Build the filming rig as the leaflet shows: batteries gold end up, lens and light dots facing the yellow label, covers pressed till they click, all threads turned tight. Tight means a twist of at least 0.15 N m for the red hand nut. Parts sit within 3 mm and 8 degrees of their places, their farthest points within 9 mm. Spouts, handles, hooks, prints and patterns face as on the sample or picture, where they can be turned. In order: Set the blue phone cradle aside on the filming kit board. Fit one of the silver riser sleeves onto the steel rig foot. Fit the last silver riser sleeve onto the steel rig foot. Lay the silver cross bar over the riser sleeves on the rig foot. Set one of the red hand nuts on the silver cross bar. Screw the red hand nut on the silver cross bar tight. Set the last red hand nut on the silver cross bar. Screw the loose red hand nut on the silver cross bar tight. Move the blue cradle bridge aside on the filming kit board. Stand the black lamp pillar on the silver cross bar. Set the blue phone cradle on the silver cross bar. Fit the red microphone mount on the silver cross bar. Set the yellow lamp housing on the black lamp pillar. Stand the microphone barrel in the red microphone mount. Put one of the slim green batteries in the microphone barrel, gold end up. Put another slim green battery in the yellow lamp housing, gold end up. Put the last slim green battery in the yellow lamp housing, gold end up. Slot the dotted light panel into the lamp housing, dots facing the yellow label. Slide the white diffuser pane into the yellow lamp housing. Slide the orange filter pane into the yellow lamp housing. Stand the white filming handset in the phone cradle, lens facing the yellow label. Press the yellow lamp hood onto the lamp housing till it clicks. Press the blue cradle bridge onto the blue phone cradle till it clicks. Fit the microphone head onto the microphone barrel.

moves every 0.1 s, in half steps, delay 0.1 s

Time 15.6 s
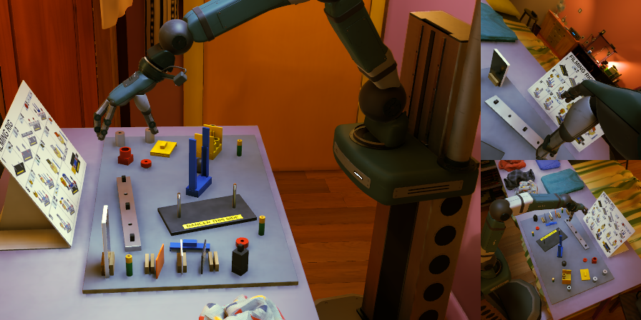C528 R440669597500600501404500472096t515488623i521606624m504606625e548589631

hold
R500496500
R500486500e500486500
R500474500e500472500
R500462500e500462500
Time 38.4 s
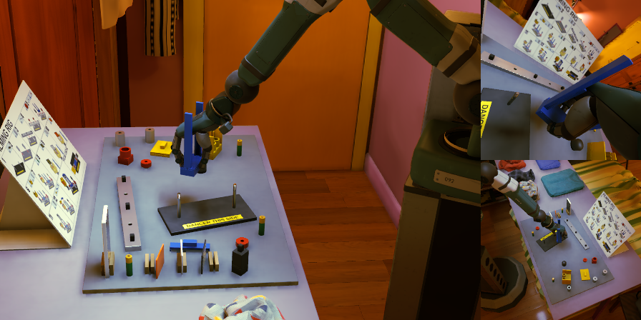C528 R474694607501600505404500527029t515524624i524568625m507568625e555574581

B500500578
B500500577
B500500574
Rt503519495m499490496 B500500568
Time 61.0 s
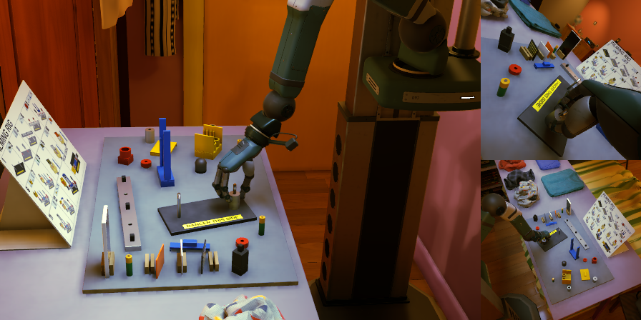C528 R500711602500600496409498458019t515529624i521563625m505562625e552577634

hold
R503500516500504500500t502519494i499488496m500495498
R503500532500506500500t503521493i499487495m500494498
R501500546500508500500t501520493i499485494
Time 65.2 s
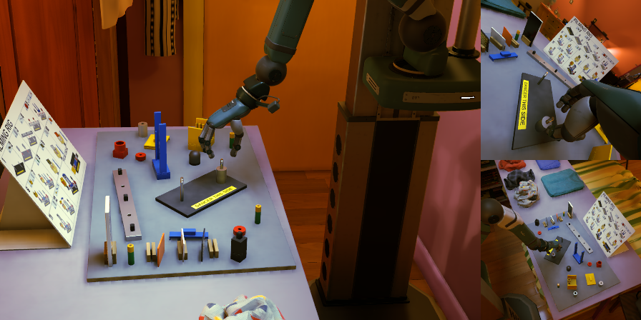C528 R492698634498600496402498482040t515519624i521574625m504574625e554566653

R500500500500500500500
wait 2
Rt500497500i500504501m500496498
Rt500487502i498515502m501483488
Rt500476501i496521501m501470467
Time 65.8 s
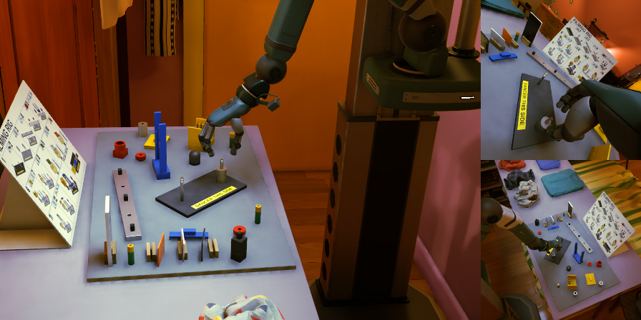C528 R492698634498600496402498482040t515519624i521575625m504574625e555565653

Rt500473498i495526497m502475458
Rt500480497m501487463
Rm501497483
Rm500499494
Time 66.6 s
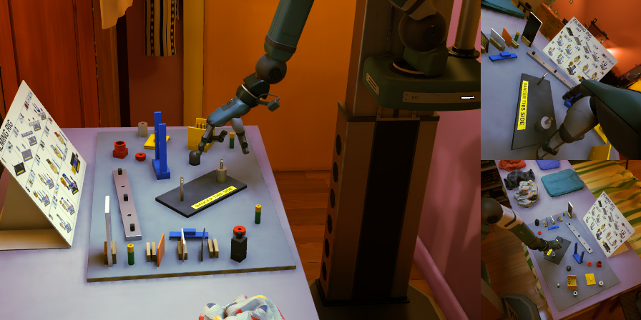C528 R492698634499600496402498482071t515489623i515605624m506543575e555565653

R500510494506492498500i500487500
R501508496506492498500i500492499
R501504498i500489500
Rt499500498i499487500
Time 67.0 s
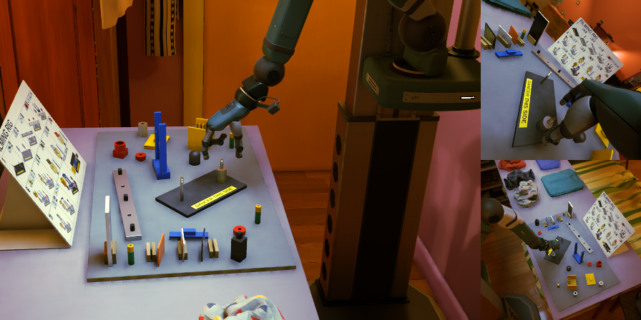C528 R492699633500600500403500476044t516505626i515585625m506544575e554566652

R500500500t499505499i499488500
Rt500508499i500488500
Rt500509499i500495500
R500500500t500510500i500494500
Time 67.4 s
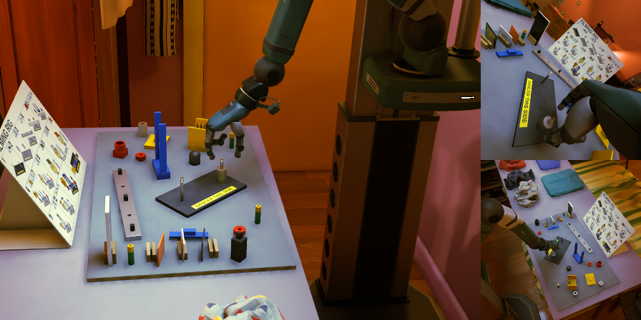C528 R492699633500600500403500476032t515510625i515571626m506543574e554566652

Rt500511500
Rt500511500
Rt500504500
Rt500504499i501493498m500500499
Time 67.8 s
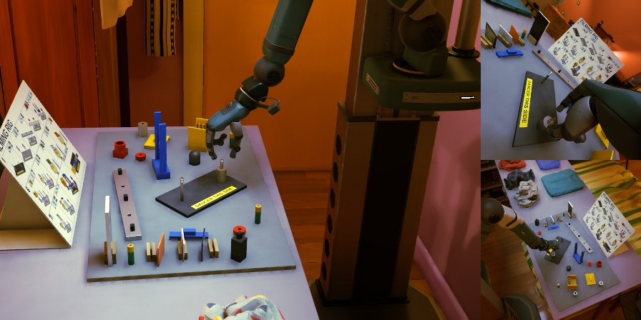C528 R492699633500600500403500476018t515522624i515567626m506543574e554566652

Rt500501500i500499500
R500504500t500504500m500501500
R498516501t500501500i500501500m500500501
R497528503t500510498i501491498m500500499
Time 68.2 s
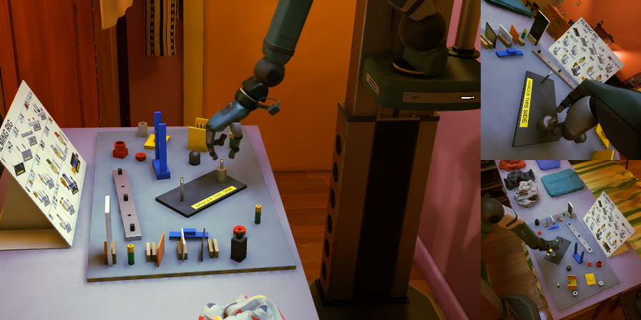C528 R492700633500600500403500476015t515525624i515566625m506544574e554567652

R499530502t499500500i499500500m500500501
R500524500t500505499i500496499m500500499
R502514499t500498501i499506501m500500501
hold
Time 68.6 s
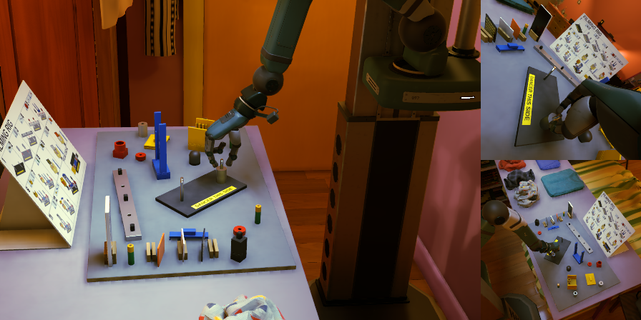C528 R492706633500600500403500477009t515529624i515562624m506544574e550571651

R501500502
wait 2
Rt500501500i500499500
Rt500505500i500496500
hold
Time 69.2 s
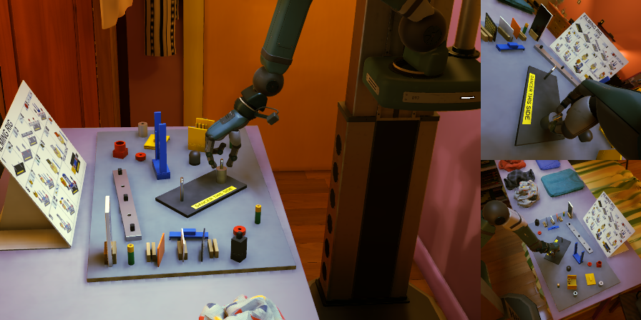C528 R492706633500600500403500477012t515528624i515566625m506544575e550571651

Rt500505500i500495500
Rt500504500i501495500
Rt500504500i501495500
Rt500504500i501495500
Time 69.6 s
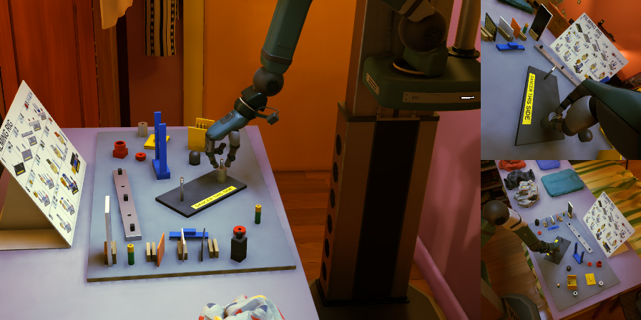C528 R492706633500600500403500477004t515533624i515561625m506543574e550571651

Rt500504500i500495500
Rt500504500i500495500
Rt500501500i500499500
Rt500508497i501492497m500500498
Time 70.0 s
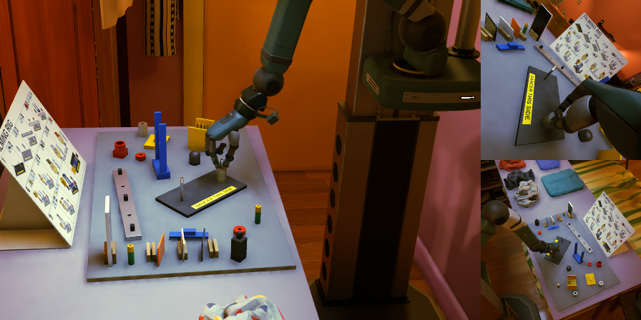C528 R492706633500600500403500477000t515536625i516556626m506543574e550571651

Rt501515494i503485493m500500497
Rt502519492i504481491m500500497
Rm500500497
Rt502516494i503485494m500500497
Rt501510497i502491497m500500497
Rt501508498i501493498m500500497
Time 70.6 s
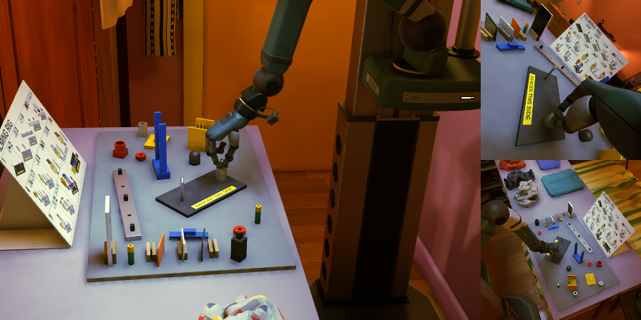C528 R492706633500600500403500477000t515538624i517554625m506544570e550571651

Rm500500497
R499496504m500500497
R500488513500502500500m500500497
R499488523500506500500i501490497m500500497
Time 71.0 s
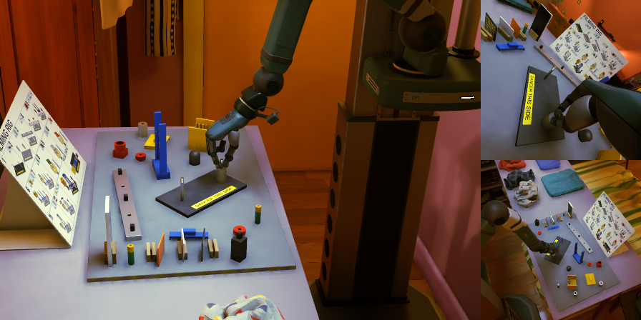C528 R492706633500600500403500477000t516538624i517555626m506544567e550571651

R498490536500508500500t500511496i502488495
R496492545500508500500t499512496i502485494m500501498
R498492549500510500500t499513495i503483493
R498496544500510500500t500513495i502486494
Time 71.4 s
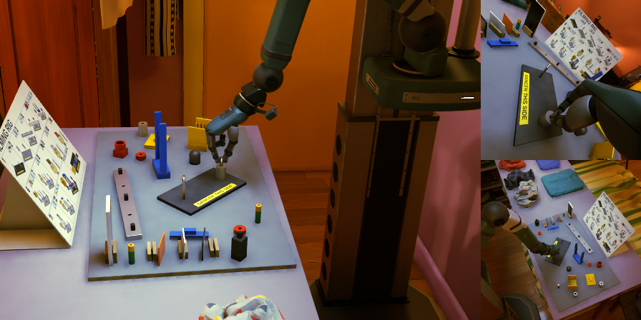C528 R491705640500600500402500481000t517542623i517552624m506544564e550570655

R497500540500508500500t502515494i503484493
R499506532500506500500t499501501i500499501m500499511
hold
hold
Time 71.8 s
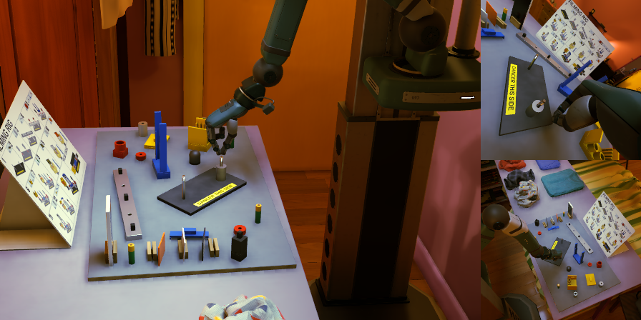C528 R491704648500600500401500488000t516542623i517552625m506544565e550569659

R498500501500500500500t501508497i502491497m500500502
Rt501513495i502486495m500500497
R501500502t501504498i501495498
Rm500500497
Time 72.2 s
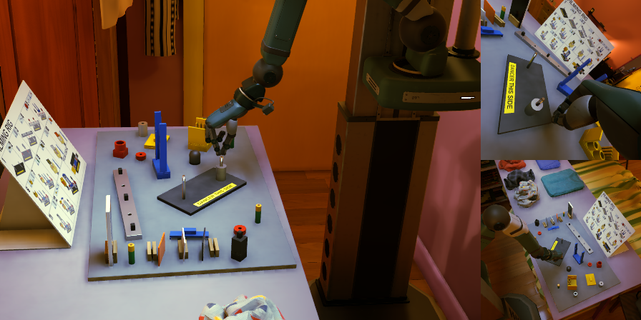C528 R491705648500600500401500488000t515542624i517552626m506544573e550570659

R500500500i501496499m500500497
R500498500t500504499m500500497
R500496500
R501502502i500496499
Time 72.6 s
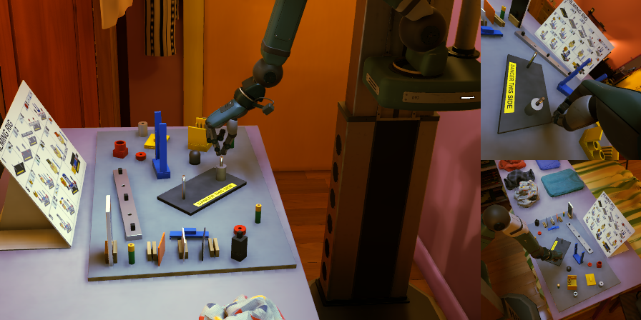C528 R491705648500600500401500488000t515541624i517552626m506544569e550570659

R501510504
hold
R499504502500500500500t501504499i501497499
hold
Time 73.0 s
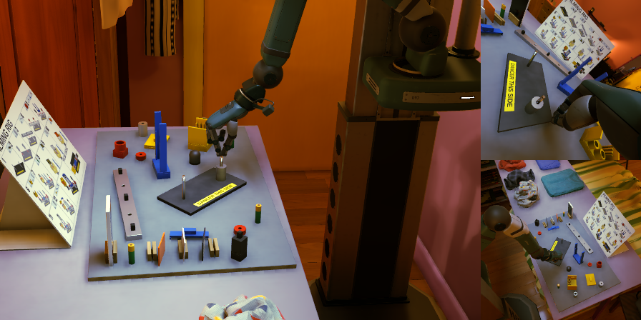C528 R491706649500600500401500488000t515540624i517551626m506544568e549570659

R500500500
Rt500503499i500499500m500500501
Ri500501500m500500503
Ri500500499
Rt500505498i501498499
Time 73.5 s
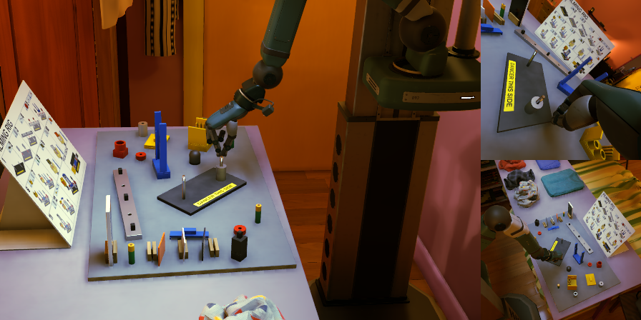C528 R491706649500600500401500488000t515539625i517551625m506543569e549570659

Rt500501499i500504501m500500503
Rt500487502i499517504m499500517
Rt499468502i500538503m498515540
Rt501458501i503548500m498547551
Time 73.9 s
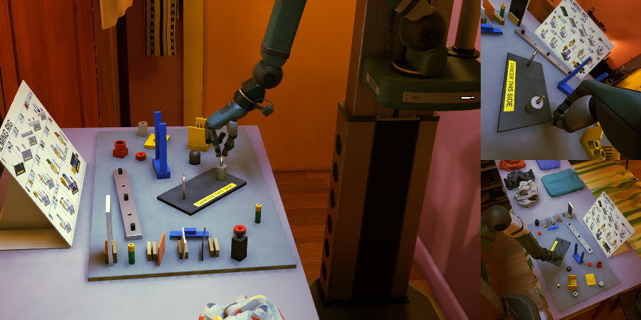C528 R491706649500600500401500488001t515534625i517557627m506542580e549570659

Rt501464498i505543495m499560537
Rt501476496m500548515
Rt500486496i502513496
Ri500506498m500509499
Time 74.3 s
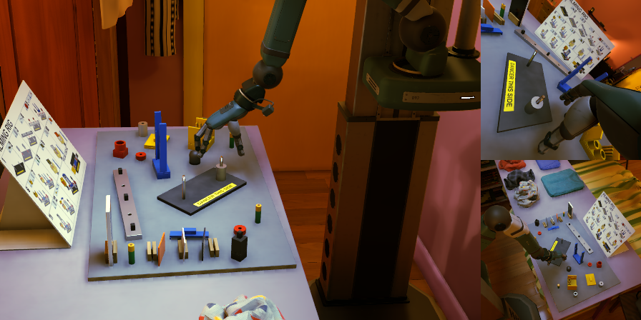C528 R491706649500600500401500488093t515492624i521601626m504600626e549570659

Rt500496499
Rt500499500
Rt500509502i500497501m500495500
R490494509500504500500t500517502i500488501m500488500
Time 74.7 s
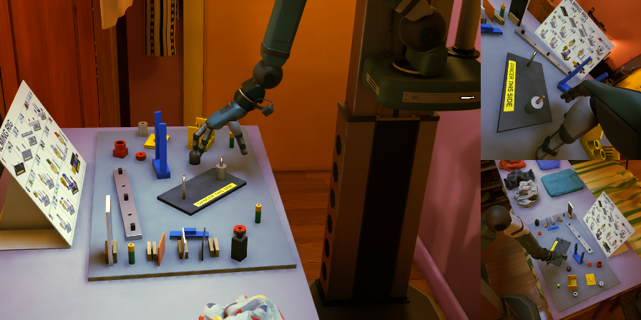C528 R491706649500600500401500488096t515487623i521604625m504606625e549570659

R476488524500506500500t500515501m500488500
R457484540500510500500t500511500i500490499m500488500
R444482552500512500500t500510500i500492499m500488500
R433478563500514500500t500513500i500490500m500488500
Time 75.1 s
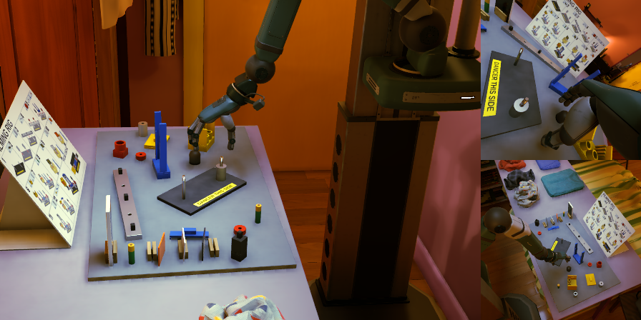C528 R485703655500600500400500494072t515504624i521590626m504591625e549570662

R425476572500514500500t500513500i500488500m500488500
R423476577500514500500t500510500i500488500m500489500
R423476577500514500500t500502500i500498500m500499500
R421474578501514502500t500500499i500497500m500497500
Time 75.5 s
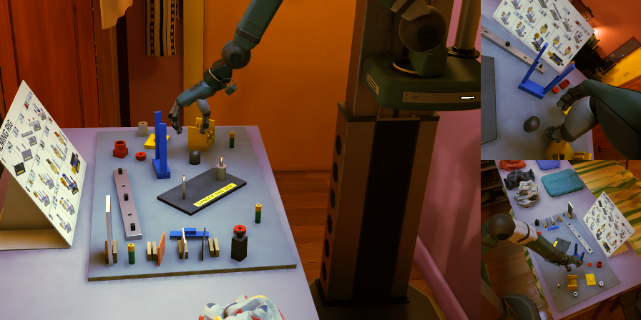C528 R469698670501600500400501505044t515518625i521577626m504577625e547572669

R423476577501512502500t500503499i500496499
R423476577501512502500t500511498i500490498m500494499
R423476577500512500500t500502500i500498500m500499500
R422482575500510500500t500508499i500495499m500497499
